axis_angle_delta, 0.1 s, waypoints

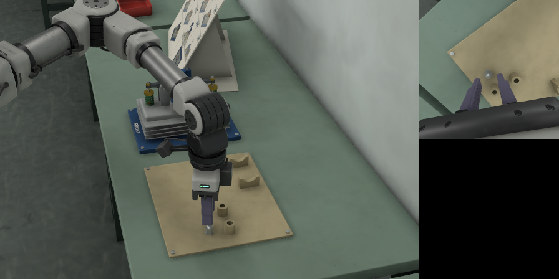R 608 -215 906, 0 0 -100, 64 77 1, 32. Base. Camera 82 -1001 1695, 47 69 -55, 83 -56 -1

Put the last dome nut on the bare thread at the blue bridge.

position: -0.1 -0.3 -0.1; rotation: 0.08 0.16 0.98 1.0
base: 0.0 0.0 0.0
